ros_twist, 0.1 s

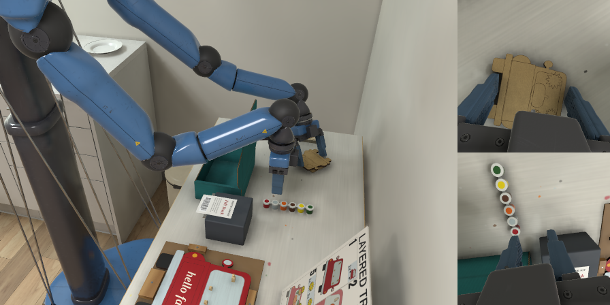R 571 -111 134, 0 0 -100, -15 -99 0, 37. L 707 157 31, 28 -38 -88, -81 -59 0, 94. Base. Camera 476 -964 853, -4 81 -59, 100 5 0

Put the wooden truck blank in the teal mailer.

right_twist: {linear: {x: 0.000, y: 0.000, z: 0.000}, angular: {x: 0.00, y: 0.00, z: 0.00}}
right_gripper: {position: 0.037}
left_twist: {linear: {x: 0.008, y: 0.000, z: -0.011}, angular: {x: 0.00, y: 0.00, z: 0.00}}
left_gripper: {position: 0.078}
cmd_vel: {linear: {x: 0.000, y: 0.000}, angular: {z: 0.00}}
